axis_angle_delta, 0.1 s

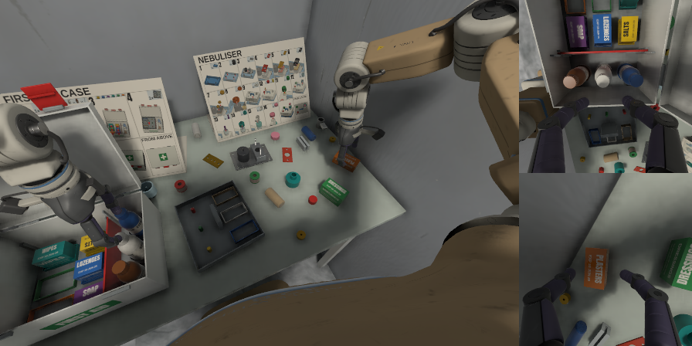R 395 -470 68, -8 -28 -96, -50 84 -20, 67, tips 0 -53 146, 0 30 149. L 357 177 173, 0 0 -100, 100 0 0, 49, tips 0 33 146, 0 -32 146. Base. Camera 88 -30 566, 56 -23 -80, -38 -92 0

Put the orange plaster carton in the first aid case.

right position: 0.0 0.0 0.0; gripper: 5.9; thumb: 0.0 -0.3 0.0; index: 0.0 -1.2 -0.1
left position: 0.0 0.0 0.0; rotation: -0.95 -0.18 0.26 0.1; gripper: 4.9; thumb: 0.0 0.0 0.0; index: 0.0 0.0 0.0
base: 0.0 0.0 0.0
